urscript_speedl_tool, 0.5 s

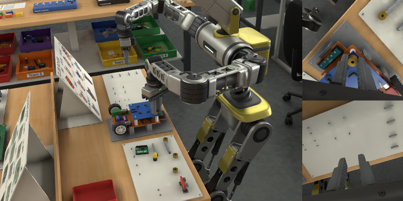R -156 797 1674, 0 100 0, -14 0 99, 23. L -19 859 1316, 0 100 0, -70 0 -72, 18. Base. Camera 948, -2 53 85, 100 5 0

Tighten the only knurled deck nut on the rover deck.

speedl(in_tool([0.000, 0.000, 0.000, 0.00, 0.00, 0.00]), a=5) # right
rq_move(202) # right
speedl(in_tool([0.000, 0.000, -0.004, 0.00, 0.00, 0.00]), a=5) # left
rq_move(188) # left
set_base([0.000, 0.000, 0.000])
